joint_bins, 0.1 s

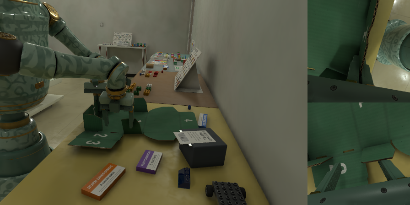R joints 77 30 -87 80 105 -84 -18, 533 -132 838, 0 20 -98, 100 2 0, 81. L joints 44 25 -63 110 83 -114 17, 385 57 812, 4 -16 -99, -100 -2 -4, 3. Torso joints 324. Base. Camera 717 -823 1176, -8 94 -33, 99 10 5

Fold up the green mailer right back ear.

129 122 127 125 127 126 133 186 128 128 128 128 128 128 128 0 128 128 128 128
